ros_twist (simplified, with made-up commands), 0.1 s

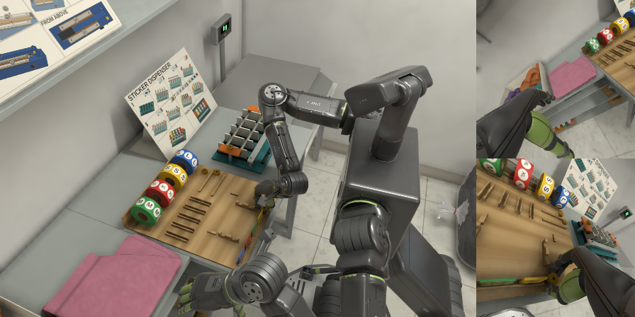R 318 -28 804, -1 0 -100, 82 -58 -1, 17, tips 15 29 124, 24 61 126, 6 62 125, -10 42 58, -21 41 52. L 310 440 1019, -1 0 -100, -100 0 1, 96, tips 15 12 123, 21 -106 124, 4 -106 125, -13 -107 122, -28 -104 102. Base. Camera 147 783 1792, 23 -70 -68, -95 -31 0

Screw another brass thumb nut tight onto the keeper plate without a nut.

right_twist: {linear: {x: 0.020, y: -0.050, z: 0.112}, angular: {x: 0.00, y: 0.00, z: 0.22}}
right_gripper: {position: 0.003}
right_thumb: {thumb_x: -0.001, thumb_y: 0.011, thumb_z: -0.001}
right_index: {index_x: 0.000, index_y: 0.000, index_z: 0.000}
right_middle: {middle_x: 0.000, middle_y: 0.000, middle_z: 0.000}
right_ring: {ring_x: -0.005, ring_y: 0.004, ring_z: -0.010}
right_little: {little_x: 0.006, little_y: 0.005, little_z: -0.012}
left_twist: {linear: {x: 0.002, y: 0.003, z: -0.002}, angular: {x: 0.00, y: 0.00, z: 0.00}}
left_gripper: {position: 0.096}
left_thumb: {thumb_x: 0.000, thumb_y: 0.000, thumb_z: 0.000}
left_index: {index_x: 0.000, index_y: 0.000, index_z: 0.000}
left_middle: {middle_x: 0.000, middle_y: 0.000, middle_z: 0.000}
left_ring: {ring_x: 0.000, ring_y: 0.000, ring_z: 0.000}
left_little: {little_x: 0.000, little_y: 0.000, little_z: 0.000}
cmd_vel: {linear: {x: 0.000, y: 0.000}, angular: {z: 0.00}}
